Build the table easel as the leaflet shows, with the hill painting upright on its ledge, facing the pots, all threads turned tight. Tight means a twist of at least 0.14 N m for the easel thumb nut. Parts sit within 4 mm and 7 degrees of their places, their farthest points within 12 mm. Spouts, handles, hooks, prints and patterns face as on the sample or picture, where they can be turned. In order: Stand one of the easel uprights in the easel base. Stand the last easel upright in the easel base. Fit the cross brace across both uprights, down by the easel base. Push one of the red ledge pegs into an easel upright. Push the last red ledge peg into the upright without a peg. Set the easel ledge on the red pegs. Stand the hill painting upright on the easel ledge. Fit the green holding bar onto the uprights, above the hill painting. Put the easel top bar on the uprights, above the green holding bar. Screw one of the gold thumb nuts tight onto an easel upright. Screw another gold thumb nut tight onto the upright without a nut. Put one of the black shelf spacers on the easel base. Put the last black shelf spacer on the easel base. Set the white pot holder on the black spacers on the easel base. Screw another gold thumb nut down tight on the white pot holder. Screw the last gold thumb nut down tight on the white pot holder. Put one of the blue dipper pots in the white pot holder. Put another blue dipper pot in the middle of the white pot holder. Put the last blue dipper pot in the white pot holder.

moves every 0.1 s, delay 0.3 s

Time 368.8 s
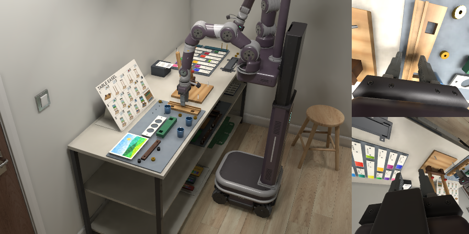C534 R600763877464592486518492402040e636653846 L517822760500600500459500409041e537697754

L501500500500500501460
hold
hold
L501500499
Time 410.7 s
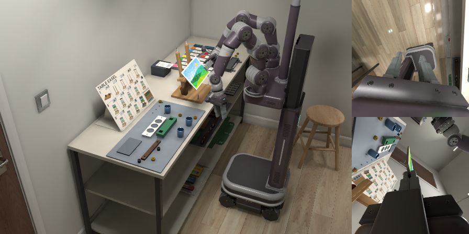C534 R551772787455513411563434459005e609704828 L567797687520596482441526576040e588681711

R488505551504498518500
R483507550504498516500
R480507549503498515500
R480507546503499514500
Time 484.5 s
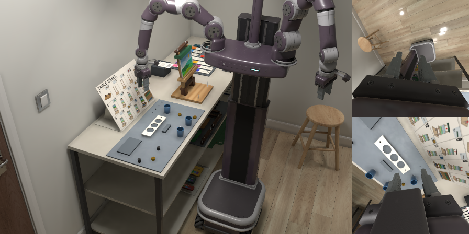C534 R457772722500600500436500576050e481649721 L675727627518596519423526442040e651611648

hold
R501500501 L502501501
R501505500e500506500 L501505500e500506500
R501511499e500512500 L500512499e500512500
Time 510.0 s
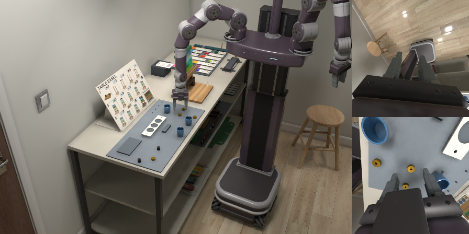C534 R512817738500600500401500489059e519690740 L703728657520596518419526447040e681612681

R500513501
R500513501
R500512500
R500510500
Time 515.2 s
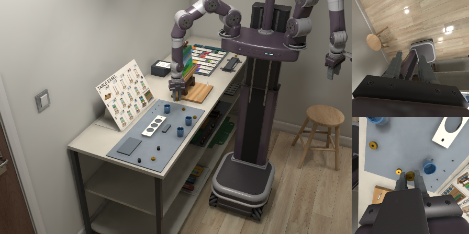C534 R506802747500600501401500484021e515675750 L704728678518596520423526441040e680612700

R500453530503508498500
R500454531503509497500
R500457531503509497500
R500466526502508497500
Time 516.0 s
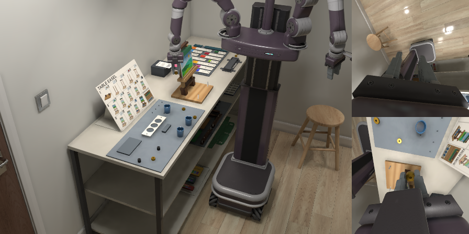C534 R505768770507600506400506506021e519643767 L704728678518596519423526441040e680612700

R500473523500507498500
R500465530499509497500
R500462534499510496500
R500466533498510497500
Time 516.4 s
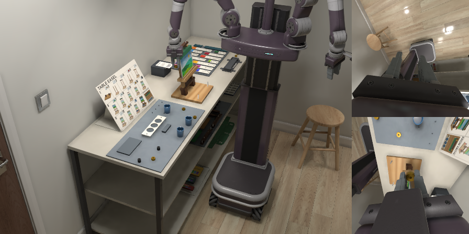C534 R505760777509599505401508514021e522636772 L704728678518596519423526441040e680612700

R499474529498509497500
R499483520499506498500
R499490514499504499500
R499490516498505499500
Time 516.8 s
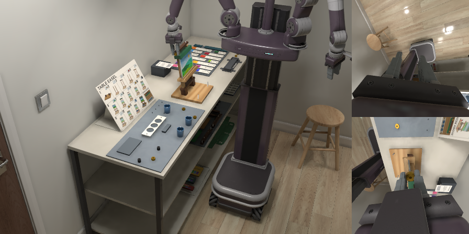C534 R504746790513599500405513528021e529628782 L704728678518596519423526441040e680612700

R499487521498506498500
R499486523498507499500
R500489520497506499500
R500493512
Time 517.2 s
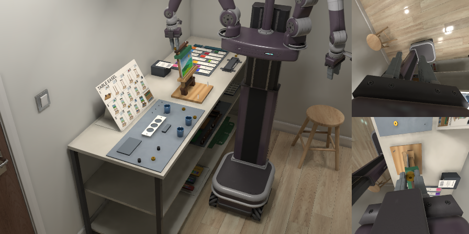C534 R504741798515599497407516535021e531626787 L704728678518596519423526441040e680612700

hold
hold
hold
hold
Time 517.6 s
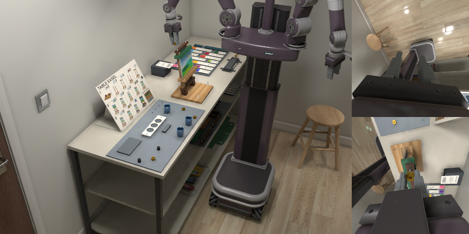C534 R503738804516598493410517539021e532626790 L704728679518596519423526441040e680612700

R505506503
R508512506
R507513505
R504510502
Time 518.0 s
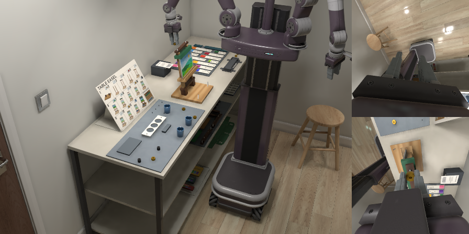C534 R504740804516598493410517539021e532626791 L704728678518596519423526441040e680612700

R502505500
hold
hold
R501499500
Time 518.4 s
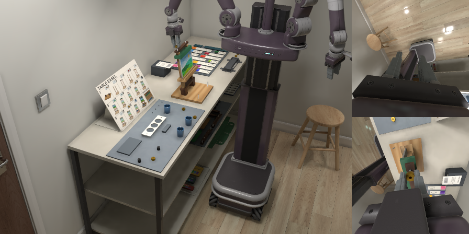C534 R506744805516598493410517539021e530629792 L704728679518596519423526441040e680612700

R501500500
R501502500
R501504500
R501504499
R501504499
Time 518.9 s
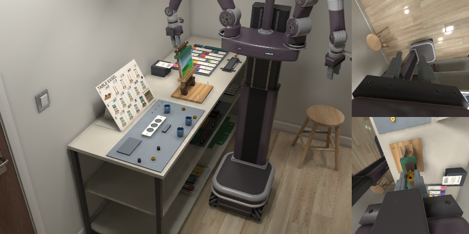C534 R506744805516598493410517539021e530629793 L704728678518596519423526441040e680612700

R502504499
R502505500
R501505500
R501504499
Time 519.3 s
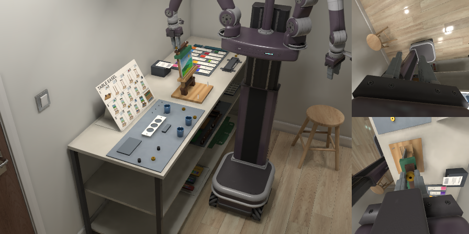C534 R506747805516598493410518539021e529630793 L704728678518596519423526441040e680612700

R501499500
hold
hold
hold
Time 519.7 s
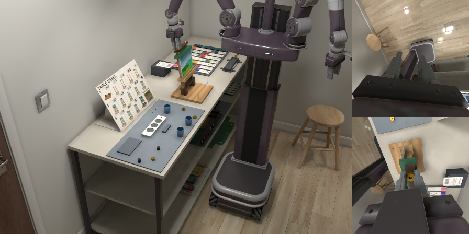C534 R506747805516599493410517539021e529631793 L704728678518596519423526441040e680612700

hold
hold
R500499499503522498500
R500500499507544497500
R501500499508553496500
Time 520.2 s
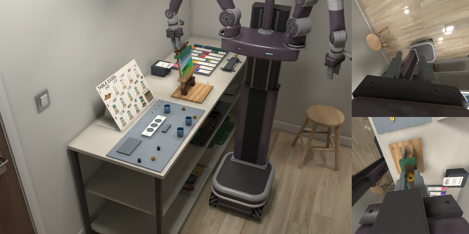C534 R506747805516598493410517539021e529631793 L704728678518596519423526441040e680612700

R501500500508554496500
R501500500508554496500
R501500499508554496500
R501500499509554496500
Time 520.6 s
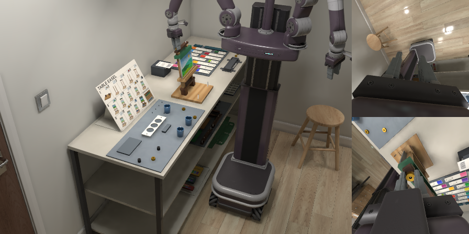C534 R506748805516598493450514586021e529631793 L704728678518596519423526441040e680612700

R501500499508555496500
R501500500508554496500
R501500500508554496500
R500500499509554496500
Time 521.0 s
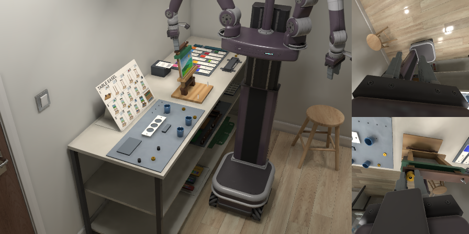C534 R506748805516598494528502596021e529631793 L704728678518596519423526441040e680612700

R500500499509555496500
R501500500508555497500
R501500500508554497500
R501500500509554496500
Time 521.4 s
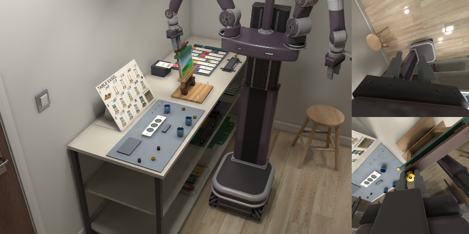C534 R506748805517598493588488546021e529631793 L704728678518596519423526441040e680612700

R500500499509554496500
R501500499508554496500
R501500500508554497500
R501500500509555496500
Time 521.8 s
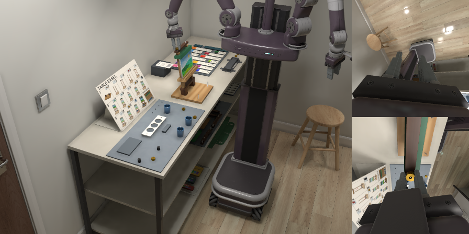C534 R506748805516598493592482466021e529631793 L704728678518596519423526441040e680612700

R501500500509553496500
R501500499507546497500
R501500499506536498500
R500500499503521498500
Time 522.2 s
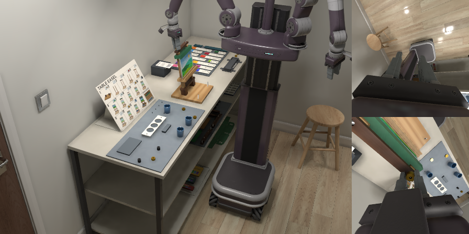C534 R506748805516598493538487408021e529631793 L704728678518596519423526441040e680612700

hold
R501499500500501500500
hold
hold
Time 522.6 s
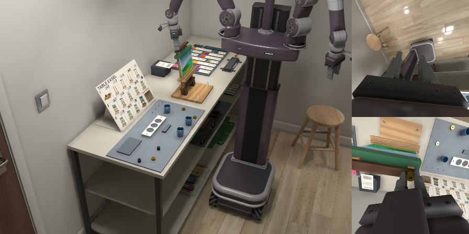C534 R506748805516598493495494400021e529631793 L704728678518596519423526441040e680612700

R500500500500500500510
hold
hold
hold
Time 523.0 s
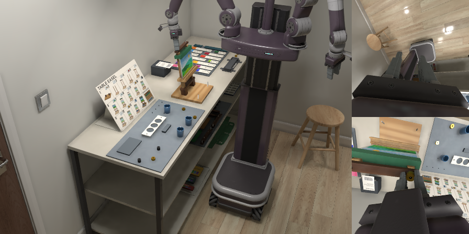C534 R506748805516598493495494400021e529631793 L704728678518596519423526441040e680612700

R501499499500496500500
R501499499497478502500
R500499500494459503500
R501499500492450503500
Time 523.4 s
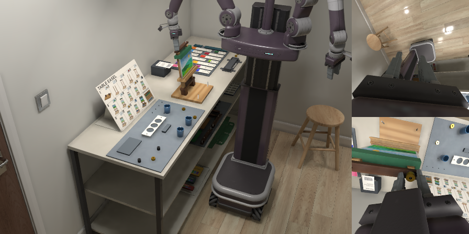C534 R506748805516598493495494400031e529631793 L704728678518596519423526441040e680612700

R501499500492449504500
R500499500491449504500
R500500499492448503500
R501500499492447504500
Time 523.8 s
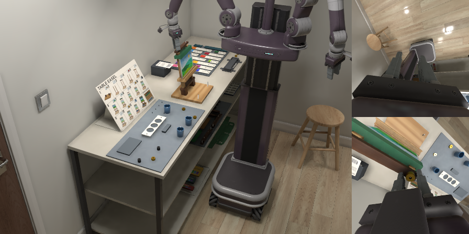C534 R506748805516598493552486416031e529631793 L704728678518596519423526441040e680612700

R501499500492448504500
R501499500492448503500
R501499500492448503500
R500500500491448504500
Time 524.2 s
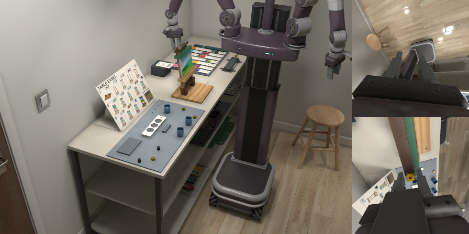C534 R506748805516599493596483478031e529631793 L704728678518596519423526441040e680612700

R500499500491448504500
R501499499492448504500
R501499499492448504500
R501500499492448503500
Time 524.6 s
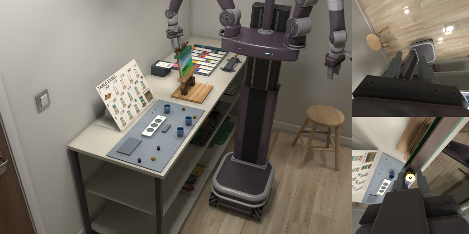C534 R506748805516598493584490554031e529631793 L704728678518596519423526441040e680612700

R500500500492448503500
R500499500492448504500
R500499500492448504500
R501499500492448504500
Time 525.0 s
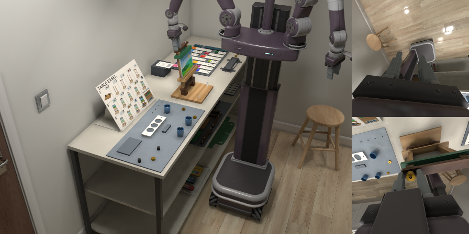C534 R507748805516598493522503597031e529631793 L704728678518596519423526441040e680612700

R501499500492448504500
R501499500492449504500
R500500499492448504500
R500500499492448504500
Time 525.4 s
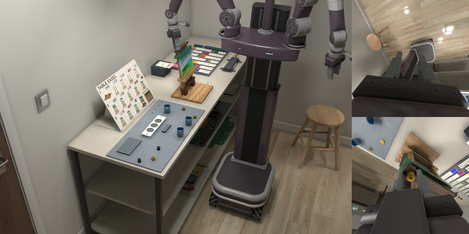C534 R506748805516598493448515584031e529631793 L704728678518596519423526441040e680612700

R500499500492448504500
R501499500492449504500
R501499500492448504500
R501500500492448504500
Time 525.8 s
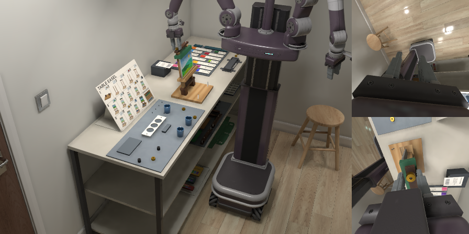C534 R506748805516598493404517521031e529631793 L704728678518596519423526441040e680612700

R500499500493452504500
R500499499496470502500
R501499499499489501500
R501500500500498500500
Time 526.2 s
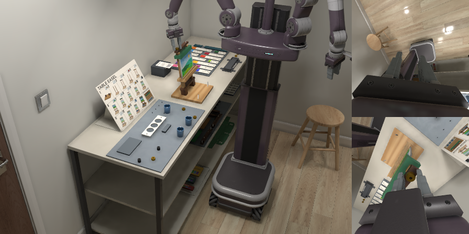C534 R506748805516598493416510447031e529631793 L704728678518596519423526441040e680612700

R501500500500500500482
hold
hold
hold
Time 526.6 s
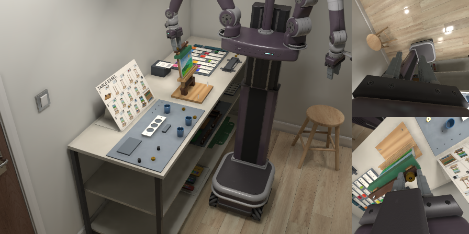C534 R506748805516598493427507432028e529631793 L704728678518596519423526441040e680612700

R500499500500504500500
R500499500503523498500
R500499499507543497500
R501499499508552497500
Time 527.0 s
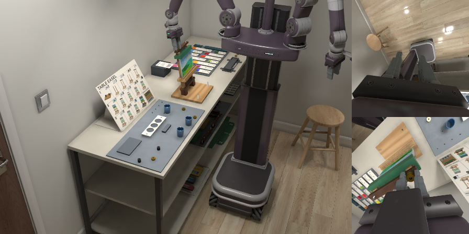C534 R506748805516598493427507433021e529631793 L704728678518596519423526441040e680612700

R501499500508551497500
R500499500506539497500
R500499500504526498500
R501499500503519499500
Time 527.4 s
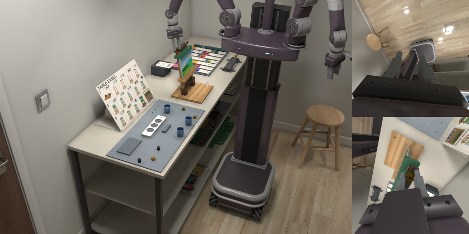C534 R506748805516598493401516498021e529631793 L704728678518596519423526441040e680612700

R501499499503518499500
R501499499503518499500
R501499500503520499500
R500499500505533498500
